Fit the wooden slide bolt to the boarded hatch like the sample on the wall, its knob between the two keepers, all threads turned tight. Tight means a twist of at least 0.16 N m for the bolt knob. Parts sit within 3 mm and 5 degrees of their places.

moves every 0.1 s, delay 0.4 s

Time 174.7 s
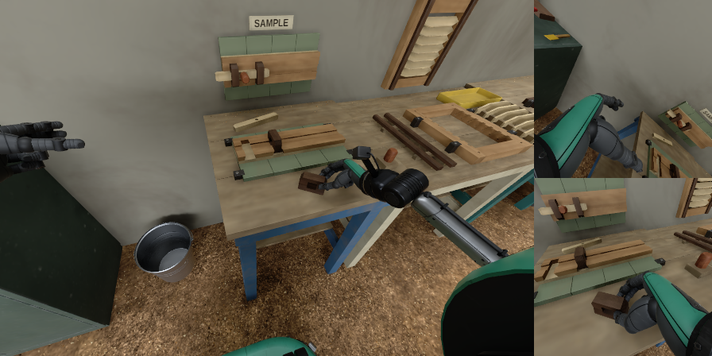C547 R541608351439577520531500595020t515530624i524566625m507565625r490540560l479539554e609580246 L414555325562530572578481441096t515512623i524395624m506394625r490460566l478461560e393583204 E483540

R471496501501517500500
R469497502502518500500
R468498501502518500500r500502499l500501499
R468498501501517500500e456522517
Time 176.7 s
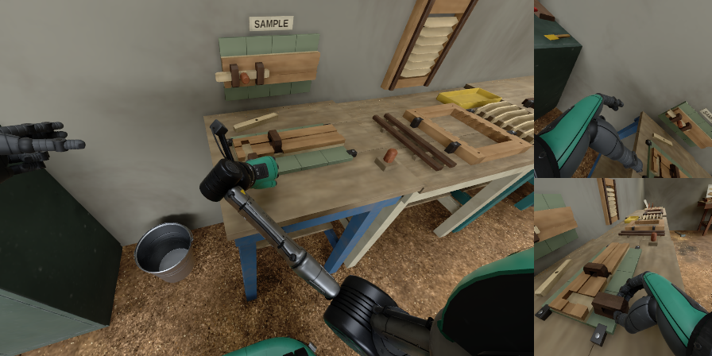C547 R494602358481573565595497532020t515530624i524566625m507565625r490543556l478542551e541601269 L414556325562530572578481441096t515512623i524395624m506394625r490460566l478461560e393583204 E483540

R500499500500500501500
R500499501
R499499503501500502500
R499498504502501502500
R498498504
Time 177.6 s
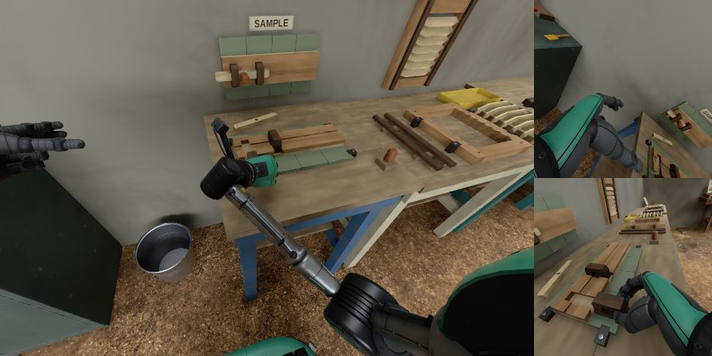C547 R493601359479572566595499531020t515530624i524566625m507565625r490543556l478542551e541601271 L414555325562530572578481441096t515512623i524395624m506394625r490460566l478461560e393583204 E483540

R498500504499500500500
R498500505
R498500505499500499500
R499500504499500499500
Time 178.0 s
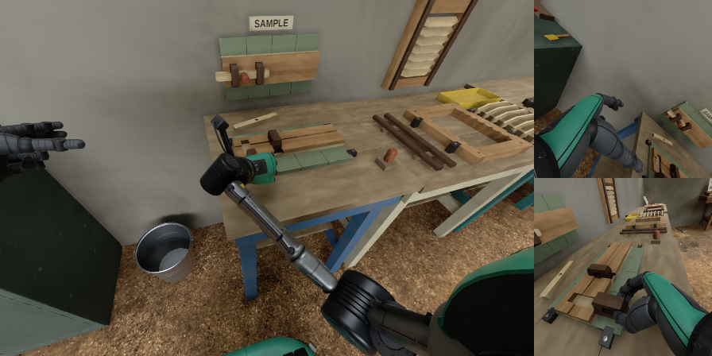C547 R493601361478572566595500531020t515530624i524566625m507565625r490543556l478542551e540600272 L414555325562530572578481441096t515512623i524395624m506394625r490460566l478461560e393583204 E483540

hold
hold
hold
R499500504498500500500
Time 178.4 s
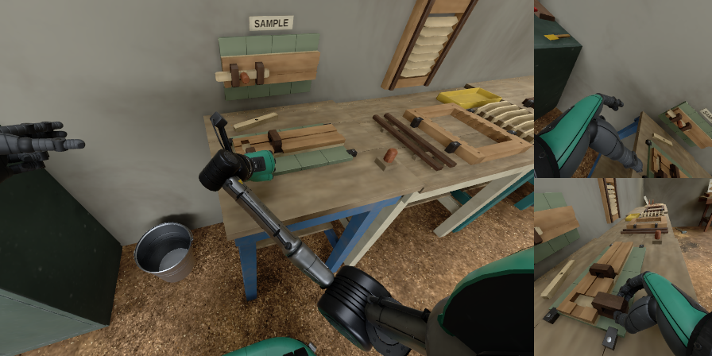C547 R492601363479573565595499531020t515530624i524566625m507565625r490543556l478542551e539599273 L414555325562530572578481441096t515512623i524395624m506394625r490460566l478461560e393583204 E483540

R497500508497500499500
R496499513497500499500e498491515
R495500515e501489520
R494500519e498489519
R494501522
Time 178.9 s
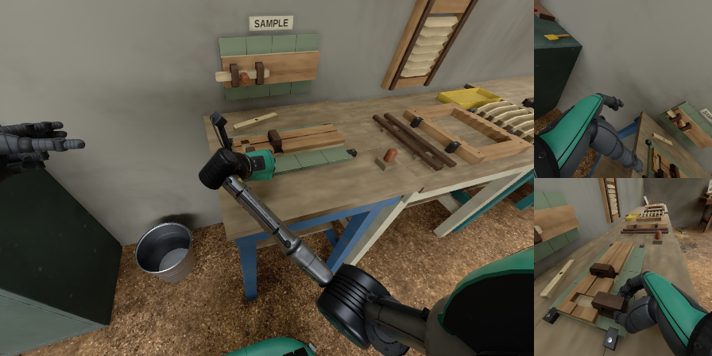C547 R492601364479574564595500531020t515530624i524566625m507565625r490543556l478542551e537598275 L414555325562530572578481441096t515512623i524395624m506394625r490460566l478461560e393583204 E483540

R493501522
R494502519e495489514
R495502515e500490514
R497502511e501492511
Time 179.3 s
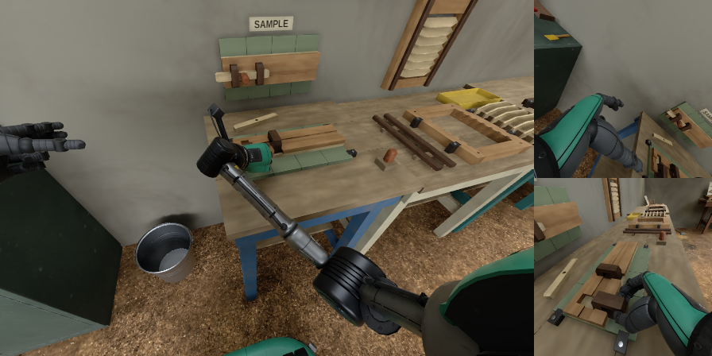C547 R489601371480575563595499531020t515530624i524566625m507565625r490543556l478542551e536593283 L414555325562530572578481441096t515512623i524395624m506394625r490460566l478461560e393583204 E483540

R498502509
R498502508
hold
hold
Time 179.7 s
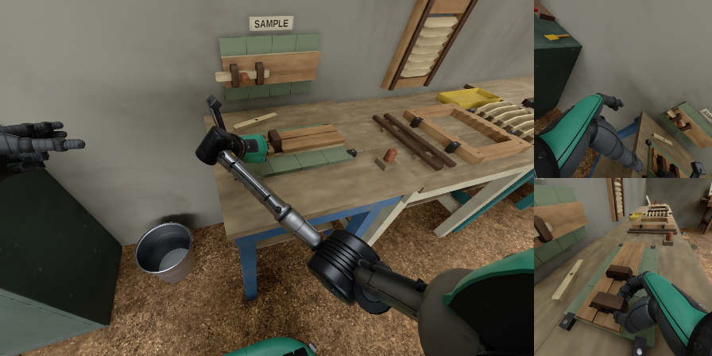C547 R487601378480576563595499531020t515530624i524566625m507566625r490543556l478542551e535589288 L414555325562530572578481441096t515512623i524395624m506394625r490460566l478461560e393583204 E483540

Rt504525491
R499502502
Rt503519493i499490497m499490496
R500501501t501507498i499497499m500496499
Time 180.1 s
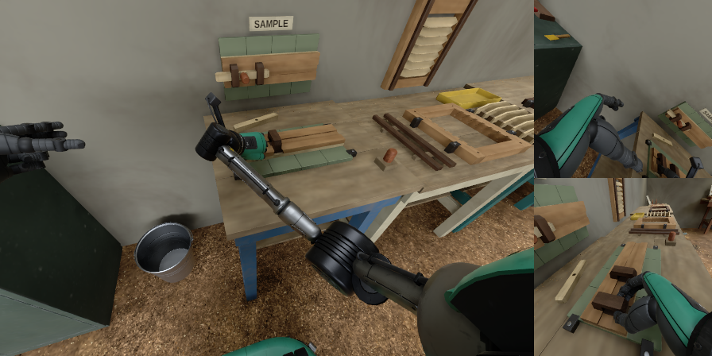C547 R486601381480576562595499531020t515530624i524566625m507566625r490543556l478542551e534588289 L414555325562530572578482441096t515512623i524395624m506394625r490460566l478461560e393583204 E483540

R500500499t500499500i500501500m500501500
Rt500499500
Rt500499500i500502500m500502500
Rt500498500i500502500m500502500
Rt500494500i500506500m500505500r500499501l500499501
Rt500494500i500505500m500505500r500499502l501497503
Ri500502500m500503500r500498506l501498505
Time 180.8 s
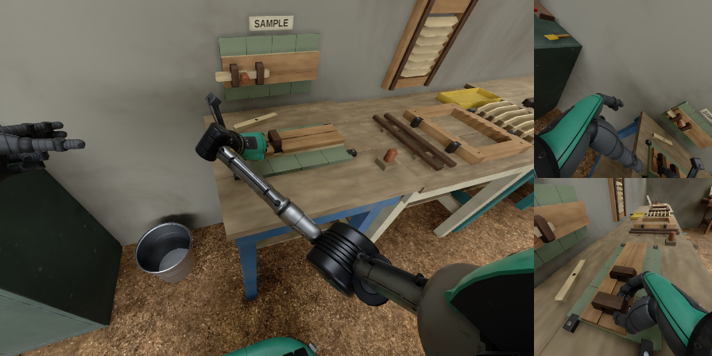C547 R487601380480576562595499531025t515528624i524568625m507568625r490543556l478542551e534588288 L414555325562530572578481441096t515512623i524395624m506394625r490460566l478461560e393583204 E483540

Rr500499504l500499503
Rr500499503l500501504
Rr500498503l501499504
Rr500498503l501499504
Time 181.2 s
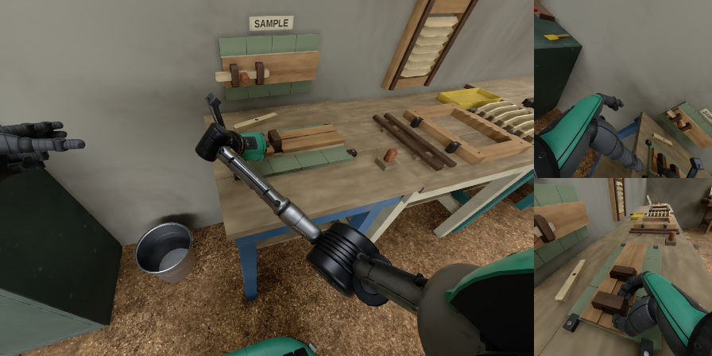C547 R487601380480576562595499531035t515522624i524573625m507573625r490541558l478540553e534589288 L414555325562530572578481441096t515512623i524395624m506394625r490460566l478461560e393583204 E483540

Rr500499503
hold
R500498500t500496500i500504500m499503500r500501501
R500489500t500493500i500507500m499506500r500501501
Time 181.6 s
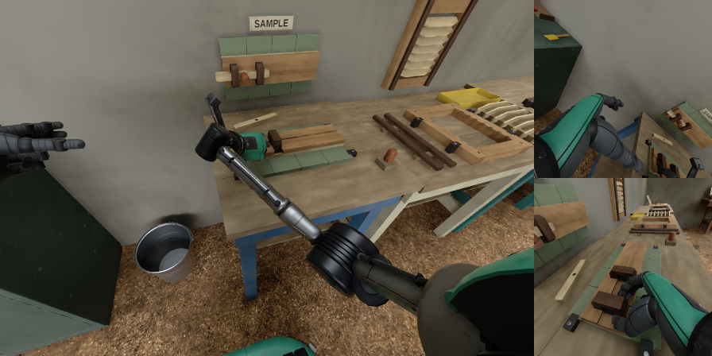C547 R487601380480576562595499531035t515522624i524572625m507573625r490539563l479539559e534589288 L414555325562530572578481441096t515512623i524395624m506394625r490460566l478461560e393583204 E483540

R500480500500499500500i500506500r500501501
R500474500499497500500m500503500r500501501
R501473500499495500500r500500501
R501473500500491500500
R502476501500488500500t500500501
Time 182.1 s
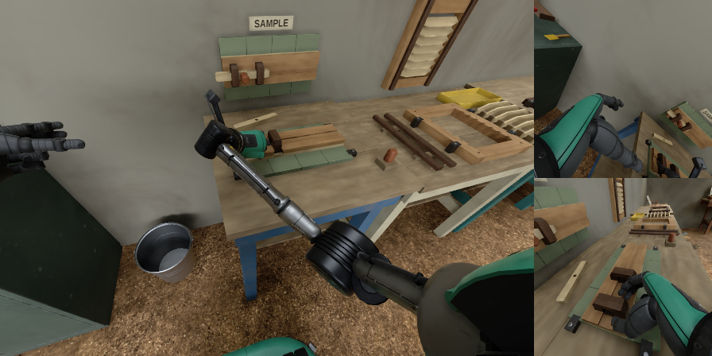C547 R487595380479576562595499532047t515516624i524578625m506578625r490540565l479539559e534588289 L414555325562530572578481441096t515512623i524395624m506394625r490460566l478461560e393583204 E483540

R502481501500489500500e513499506
R501486501500491500500
R500492500500494500500
hold
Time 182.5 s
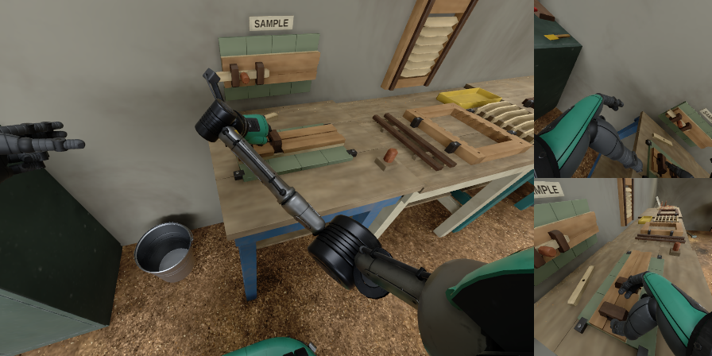C547 R487586380472576559590500543048t515515624i524578625m506578625r490540566l479539559e536587291 L414555325562530572578481441096t515512623i524395624m506394625r490460566l478461560e393583204 E483540

hold
hold
B500498500
B502493500
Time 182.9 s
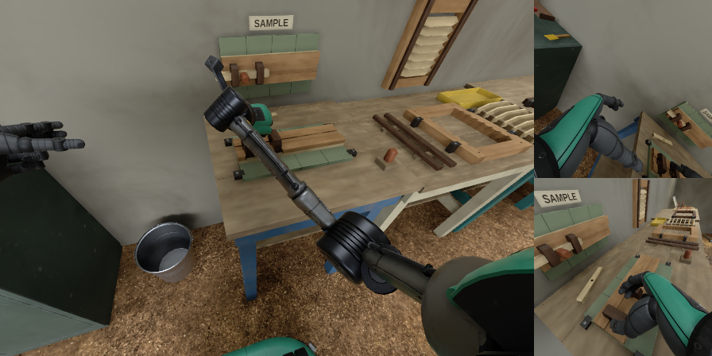C547 R487582380467576556586500551048t515515625i524578625m506578625r490540566l479539559e539586293 L414555325562530572578481441096t515512623i524395624m506394625r490460566l478461560e393583204 E483540

B504485500
B507476501
B509468501
B511460501
B512454501
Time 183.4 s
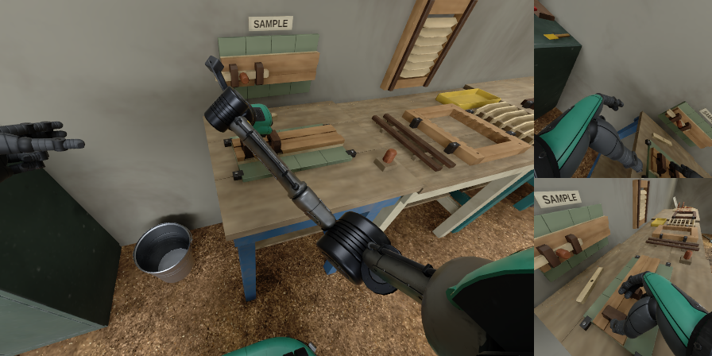C546 R487581380467576556586499551048t515515625i524578625m506578625r490540566l479539559e540586293 L414555325562530572578481441096t515512623i524395624m506394625r490460566l478461560e394583205 E483540

B514448501
B516443501
B517439501
B518436501
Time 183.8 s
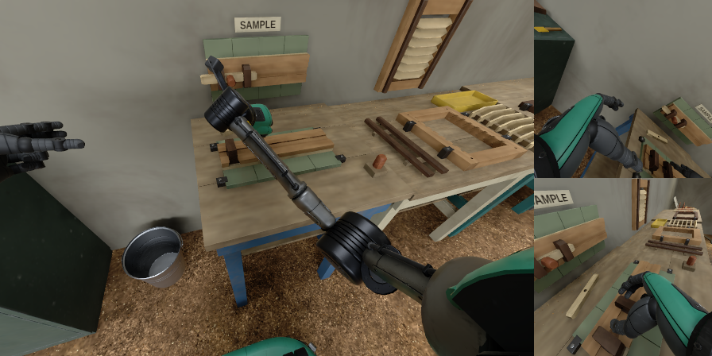C547 R487582380467576556586499551048t515515625i524578625m506578625r490540566l479539559e537586291 L414555325562530572578481441096t515512623i524395624m506394625r490460566l478461560e391583203 E483540

B518433501
B519431502
B519430502
B519431501
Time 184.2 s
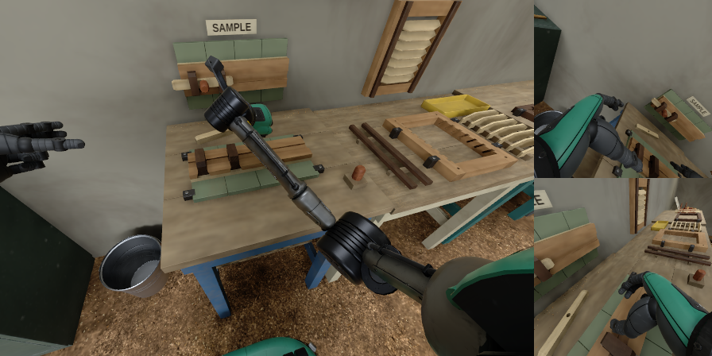C547 R487582380467576556586500551048t515515625i524578625m506578625r490540566l479539559e539586292 L414555325562530572578481441096t515512623i524395624m506394625r490460566l478461560e393583204 E483540

B518433501
B518436501
B517439502
B516443501
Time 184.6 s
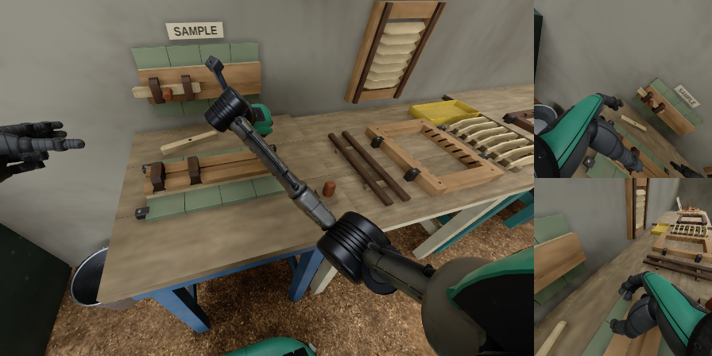C547 R487582380467576556586500551048t515515625i524578625m506578625r490540566l479539559e539586292 L414555325562530572578481441096t515512623i524395624m506394625r490460566l478461560e393583204 E483540

B514448501
B512455501
B510462501
B509469500
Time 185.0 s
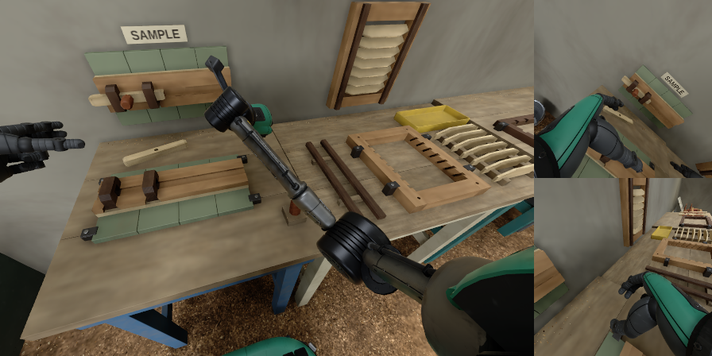C547 R487582380467576556586500551048t515515625i524578625m506578625r490540566l479539559e539586292 L414555325562530572578481441096t515512623i524395624m506394625r490460566l478461560e393583204 E483540

B507476500
B504485501
B502493501
hold
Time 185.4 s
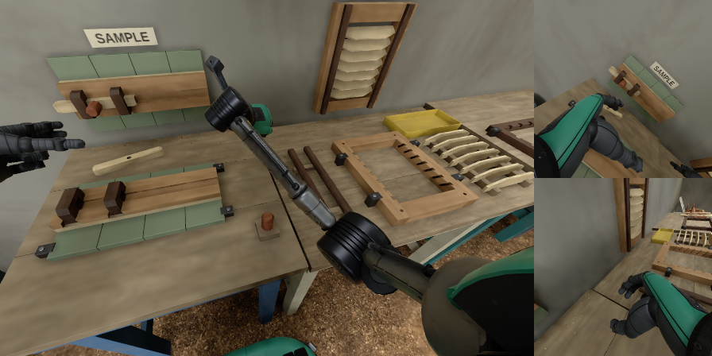C547 R487582380467576556586500551048t515515625i524578625m506578625r490540566l479539559e538586292 L414555325562530572578482441096t515512623i524395624m506394625r490460566l478461560e391583203 E483540

hold
hold
hold
hold
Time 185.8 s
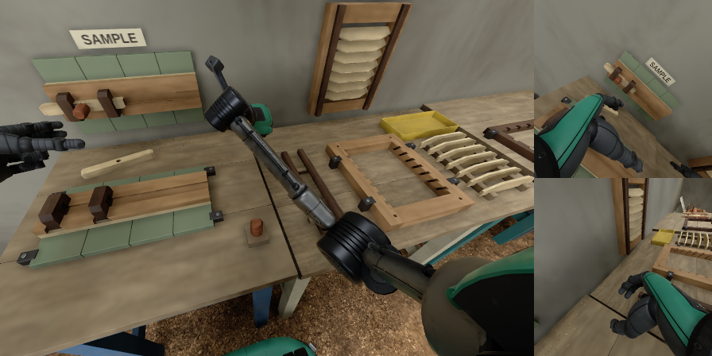C547 R487582380467576556586500551048t515515625i524578625m506578625r490540566l479539559e539586292 L414555325562530572578482441096t515512623i524395624m506394625r490460566l478461560e393583204 E483540

hold
hold
E501500
E514501
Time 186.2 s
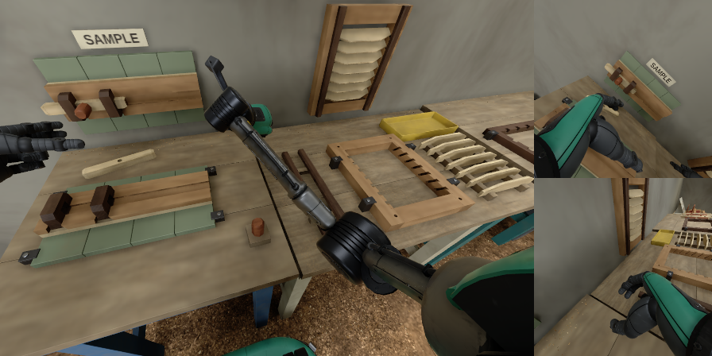C547 R487582380467576556586500551048t515515625i524578625m506578625r490540566l479539559e539586292 L414555325562530572578481441096t515512623i524395624m506394625r490460566l478461560e393583204 E483540

E541504
E575508
E602511
E615512
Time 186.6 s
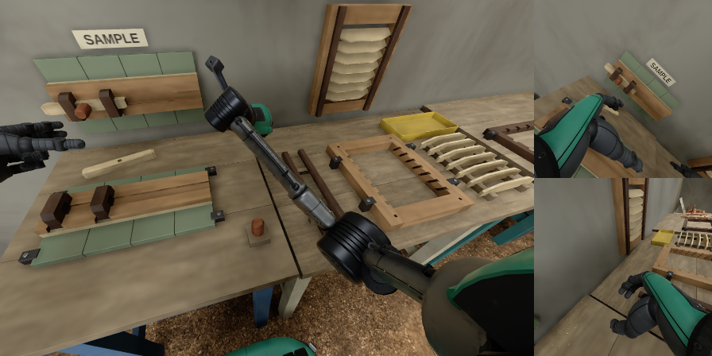C547 R491582380469576557587500549048t515515625i524578625m506578625r490540566l479539559e541586291 L416555327564530571577481439096t515512623i524395624m506394625r490460566l478461560e392583207 E485540

E608511
E583508
hold
hold
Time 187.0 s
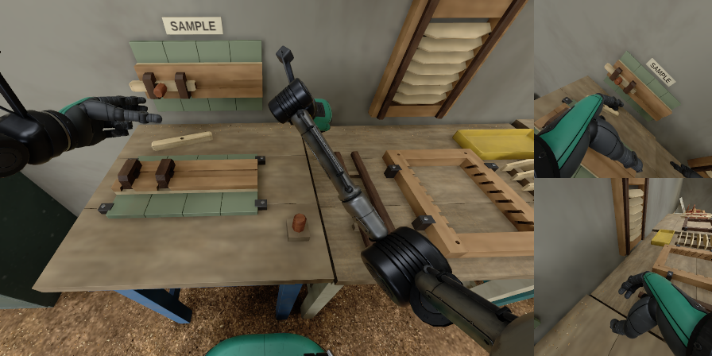C549 R543581375490576564599500516048t515515625i524578625m506578625r490540566l479539559e560586274 L455554350584530545551481416096t515512623i524395624m506394625r490460566l478461560e391582245 E505543

hold
hold
hold
hold
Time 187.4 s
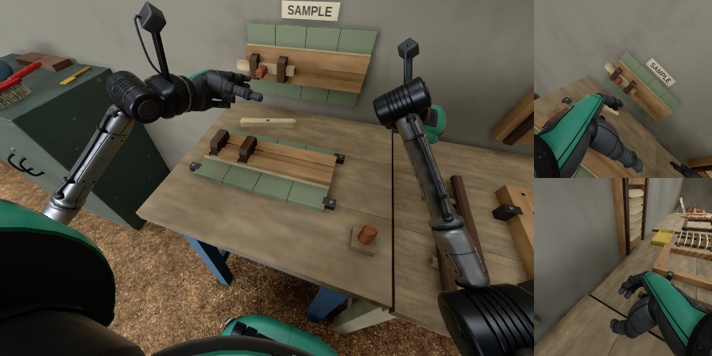C550 R582580357508576564599500488048t515515625i524578625m506578625r490540566l479539559e570585256 L490554358593530520526481405096t515512623i524395624m506394625r490460566l478461560e400581275 E521544

hold
R510500496500499500500 L498503506500501504500t500496501i500507501m500504500
R521499491500498500500e520501489 L496508513501503508500t500490501i500513501m500510500
R533500487500496500500e532500482 L495512521501505511500t500489501i500514501m500512500
R541499485500495500500e528503478 L495515526501506514500t500488500i500511500m500512500
R546499482500495500500 L493516530501506517500t500488500i500511500m500512500
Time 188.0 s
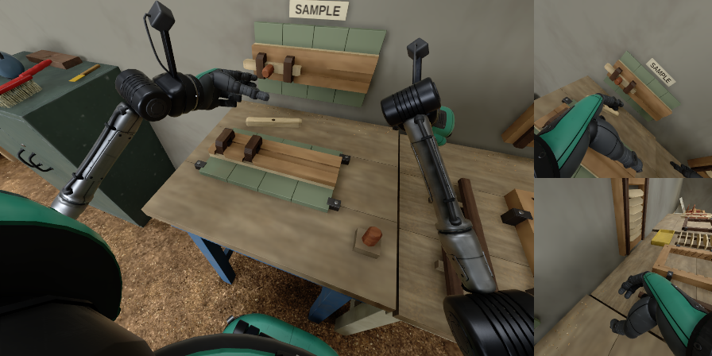C550 R583580356508576564599500487048t515515625i524578625m506578625r490540566l479539559e571585255 L491554358593531519525482405096t515512623i524395624m506394625r490460566l478461560e400581276 E522544

R547499481500495500500 L491517531501506518500t500487500i500511500m500512500
R548499480500494500500 L491518531502506518500t500488500i500505500m500512500
R549500480500494500500 L492518531502507518500t500495500i500505500m500505500
R547500481500495500500 L493518531501507518500t500497500m500504500
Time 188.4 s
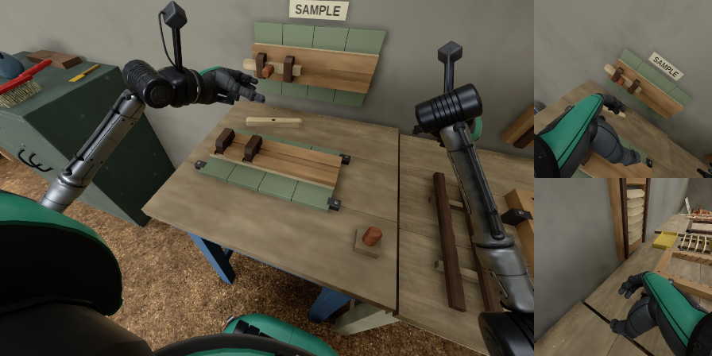C550 R600580350504576565600500494048t515515625i524578625m506578625r490540566l479539559e582587246 L488562369586550511520488403071t515497624i524413626m506410625r490460566l478461560e398573284 E522544

R543499483500496500500e520495479 L493518531501506518500t500499500i500502500
R534499486500496500500 L493519531502506518500t500490499i500505499m500506499r500499498l501500498
R525500490500497500500 L493519531502507518500t500499500i500501500m500501500r500499500l501500500
R513500495 L493519531502507518500t499500500
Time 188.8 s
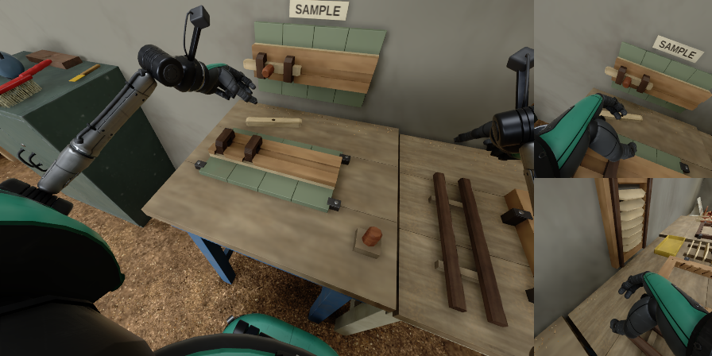C550 R620580342499576565600500502048t515515625i524578625m506578625r490540566l479539559e592587235 L484570383571571504512494401052t515487624i524421626m506420625r490460566l478461560e402567295 E522544

R504500498 L493519531502506518500t500503500i500498500r500500501l500500501
L493519531502506518500
R500499500 L494519530502506518500
L495520528502506517500
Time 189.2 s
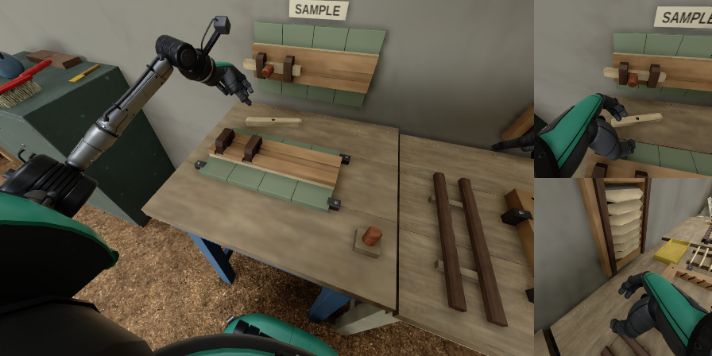C550 R631580338496576564600500507048t515515625i524578625m506578625r490540566l479539559e596585230 L480579396550587500503498400046t515483624i524423625m506422625r490459566l479461559e412564304 E522544

L497521524502505514500
L499521515501503509500
L501519507501501504500
L501512502
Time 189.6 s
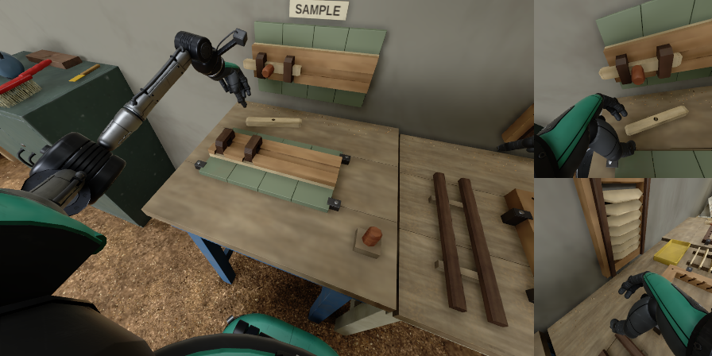C550 R632580338496576564600500507048t515515625i524578625m506578625r490540566l479539559e597585230 L476588409526597498494500400048t515484624i524422625m506422625r490460566l479461560e424560312 E522544

hold
hold
L500499499
hold
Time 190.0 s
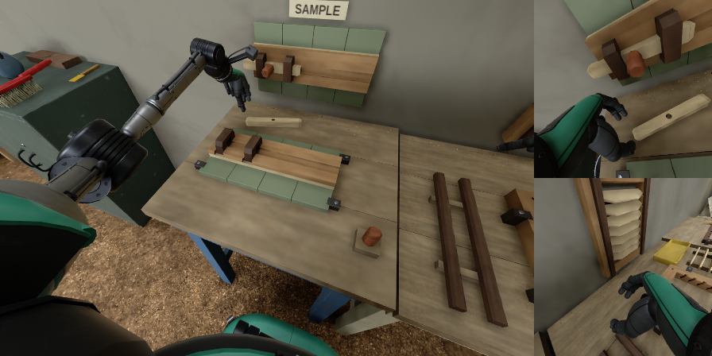C550 R632580338496576564600500506048t515515625i524578625m506578625r490540566l479539559e597585230 L476596413518598498491500400048t515484624i524422625m506422625r490460566l479461560e429560314 E522544

hold
L504508499500500501500t500497500i500502500m500503500
L507516499t500496500m500502500
L509520499t501487499i500506500m500506499r500500498l500500498
L507519500t500497500i500504500m501504500r500501500l501500500
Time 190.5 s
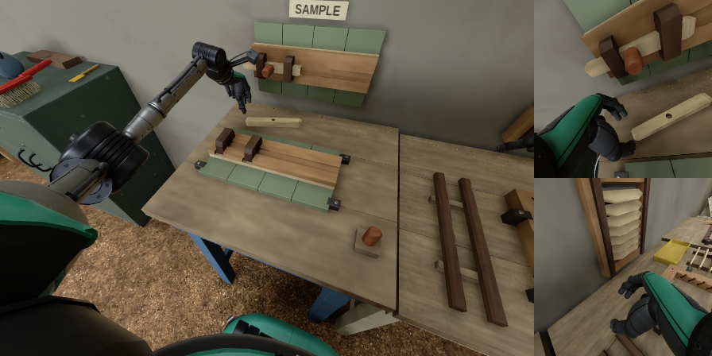C550 R632580338496576564600500507048t515515625i524578625m506578625r490540566l479539559e597585230 L476596413518598499491500400048t515484624i524422625m506422625r490460566l479461560e429560314 E522544

L506518499t500494499m500504499r500500499
L503515499t501486497i499508499m500509498r500499498l500500498
L501513499t500499500i500501500m500501500r500499500l500500501
L501511500t499506501m500498501r500500501l500500501
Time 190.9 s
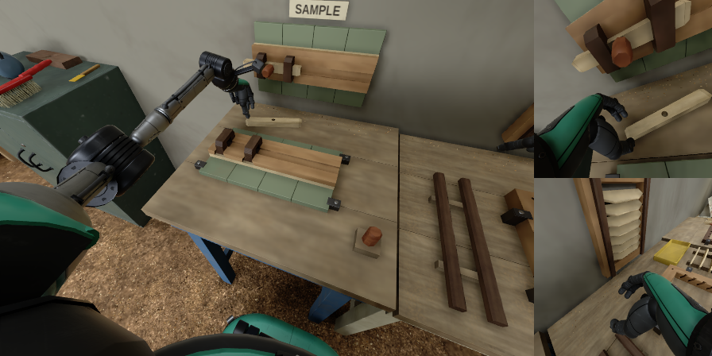C550 R632580338496576564600500506048t515515625i524578625m506578625r490540566l479539559e597585230 L479603413517599498491500400034t516476624i524427625m506427625r490460565l479461559e431562313 E522544

L501507500
hold
hold
Lt500498500i500502500m500503500
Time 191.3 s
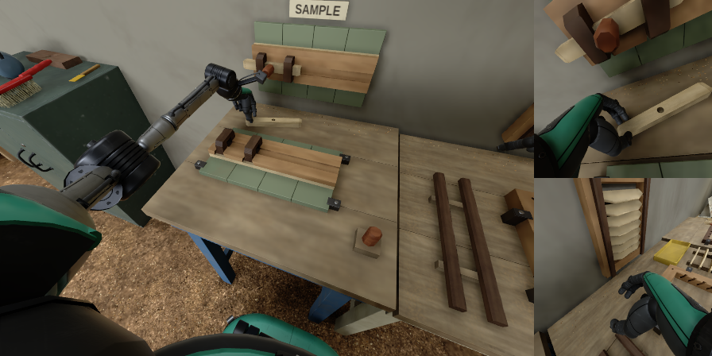C550 R632580338496576564600500507048t515515625i524578625m506578625r490540566l479539559e597585230 L480610413517599498491500400032t515475624i523429625m506429625r490460565l479461560e433564313 E522544

Lt500492500i500508500m500508500
Lt500488500i500511500m500512500
Lt500489500i500510500m500510500
Lt501494498i500502499m500502498l500500499
Lt502482494i499506497m500506496r500500497l500500497
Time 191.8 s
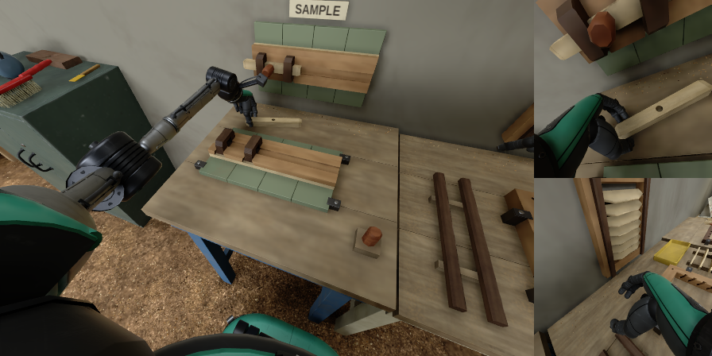C550 R632580338496576564600500507048t515515625i524578625m506578625r490540566l479539559e597585230 L480610413517599498491500400031t515476624i524431625m506431625r490460566l479461560e433565313 E522544

Lt503471488i498511495m499511493l501500497
Li498513495m499513494r500500497
Lt503472489i498515495m499515494r500500497l501499498
Ll501500498
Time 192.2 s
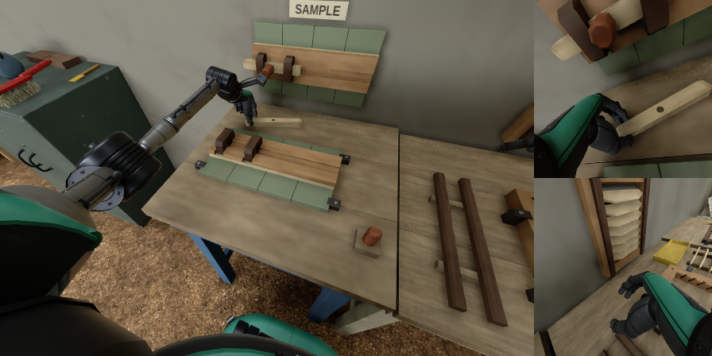C550 R632580338496576564600500506048t515515625i524578625m506578625r490540566l479539559e597585230 L480610413517599498491500400023t515473625i524435626m506435625r490460566l479461559e433565313 E522544

Lr500500497l500500498
Lr500500497l500500498
hold
L500497500r500499497l500499498
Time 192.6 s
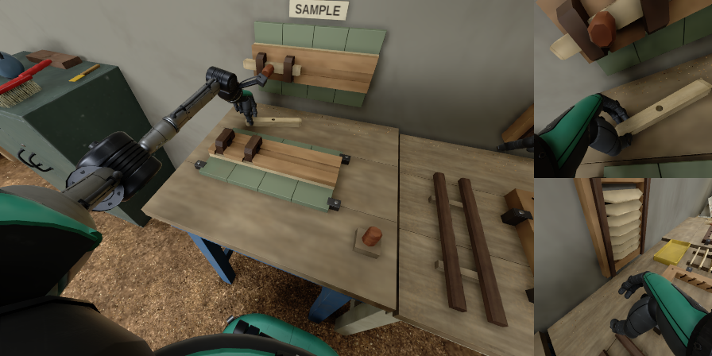C550 R632580338496576564600500506048t515515625i524578625m506578625r490540566l479539559e597585230 L480610413517599498491500400020t515470624i524435625m506435625r490460561l479460555e433565313 E522544

L500487500
L499474500
L496461499500501500500r500499499l500499499
L490453497
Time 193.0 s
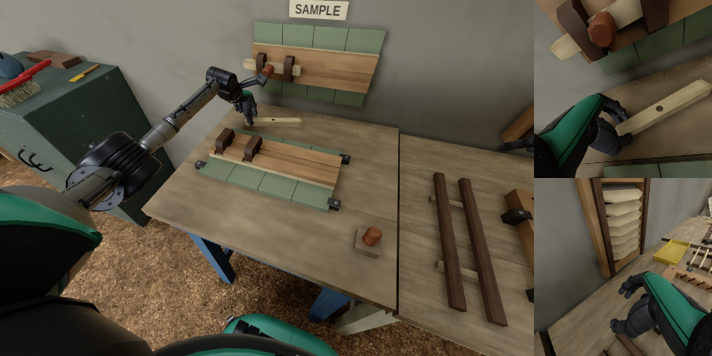C550 R632580338496576564600500507048t515515625i524578625m506578625r490540566l479539559e597585230 L480610413517599498491500400020t515470624i524435625m506435625r490460558l479460553e433564313 E522544

L476456494500503499500e477485500
L464465492499504498500r499499499l500499499
L453479490499505498500
L448490489499506498500
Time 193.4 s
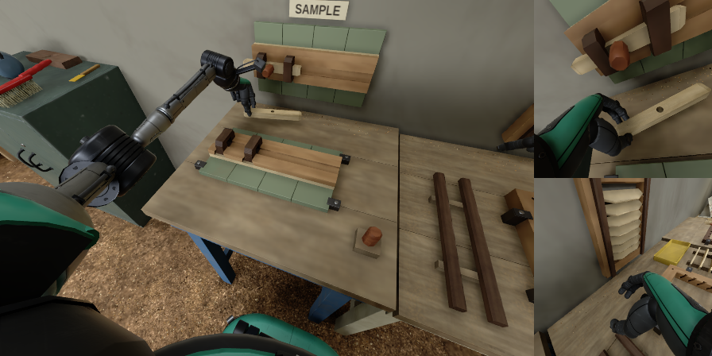C550 R632580338496576564600500507048t515515625i524578625m506578625r490540566l479539559e596585230 L478595412517599499490500400020t515470624i524435625m506435625r490459557l478459552e430561314 E522544

L445496489499506498500
L445499489499506498500
L446500488499506498500
L446499488499506498500
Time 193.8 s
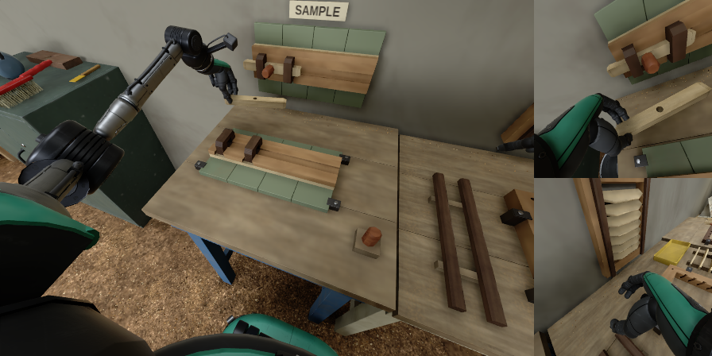C550 R632581338496576564600500507048t515515625i524578625m506578625r490540566l479539559e597585230 L457585408519598497482500402020t515470624i524435625m506435625r490458556l478458551e416557310 E522544

L445499488499506498500
L445500488499506498500
L447503488499506498500
L450508488499506498500
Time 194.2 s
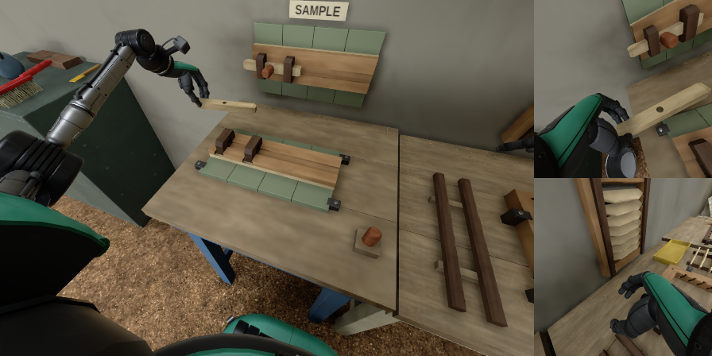C550 R632580338496576564600500507048t515515625i524578625m506578625r490540566l479539559e597585230 L437585403521598494474500403020t515470624i524435625m506435625r490458556l478458551e404556302 E522544

L464521490500505499500
L480532492500503500500
L493532495
L500523497
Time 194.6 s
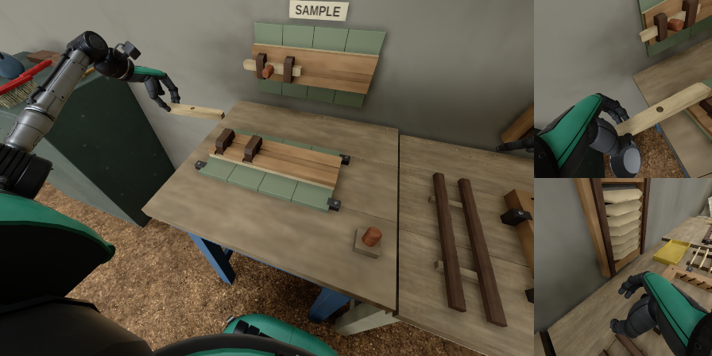C550 R632580338496576564600500507048t515515625i524578625m506578625r490540566l479539559e597585230 L414587398523597492466500406020t515470624i524435625m506435625r490458556l478458551e398553298 E522544

L502511498
L502503499
hold
hold
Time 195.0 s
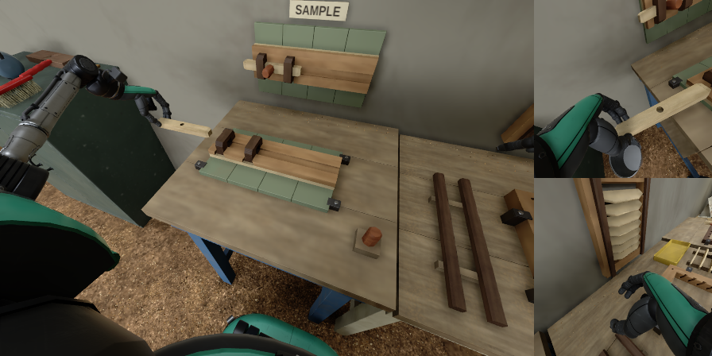C550 R632580338496576564600500507048t515515625i524578625m506578625r490540566l479539559e597585230 L409599396522597491464500407020t515470624i524435625m506435625r490458556l478458551e397557295 E522544

hold
hold
L503500500500501500500
L505500500500501501500e499497501
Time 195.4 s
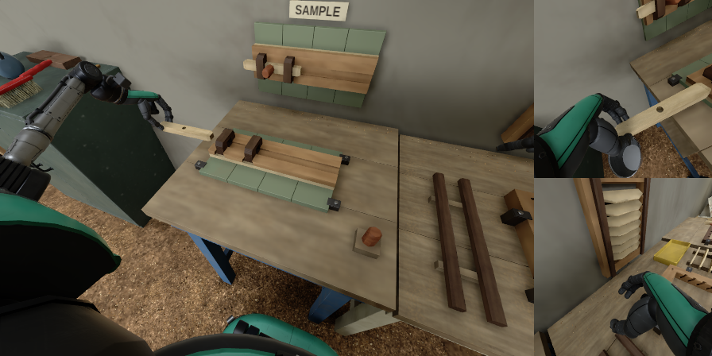C550 R632580338496576564600500506048t515515625i524578625m506578625r490540566l479539559e597585230 L410600396522597491464500407020t515470624i524435625m506435625r490458556l478458551e397557295 E522544

L506501500500501502500
L505500499
L506500498
L505499498
L505499498
